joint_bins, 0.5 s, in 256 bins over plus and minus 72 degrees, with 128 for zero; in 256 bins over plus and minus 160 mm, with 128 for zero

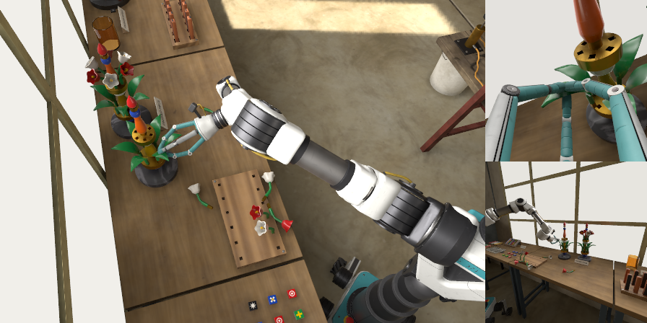R joints 147 58 85 88 -61 -82 16, 174 -881 217, 76 -51 -39, -58 -29 -76, 3, tips 0 -7 198, 5 0 197, -10 7 199. Torso joints 403. Base. Camera 535 -295 1289, -40 -29 -87, -60 80 1

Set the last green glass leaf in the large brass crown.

128 129 130 128 131 132 129 22 128 128 128 128 128 128 128 128 128 128 128 128 128
